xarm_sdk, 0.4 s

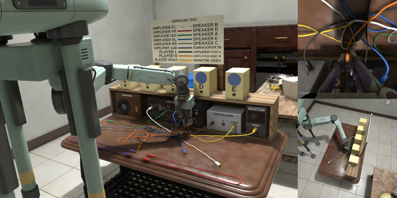R 827 -154 57, 25 -3 -97, 12 99 0, 10. Base. Camera -380 -588 562, 85 45 -28, 45 -89 -8
arm.set_servo_cartesian([827.0, -153.8, 56.6, 179.8, 14.4, 173.1])
arm.set_gripper_position(74)
base.move(0.0, 0.0, 0.0)

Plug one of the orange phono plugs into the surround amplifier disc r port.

arm.set_servo_cartesian([835.3, -153.6, 56.7, 179.8, 14.4, 173.1])
arm.set_gripper_position(0)
base.move(-0.1, 0.0, 0.0)
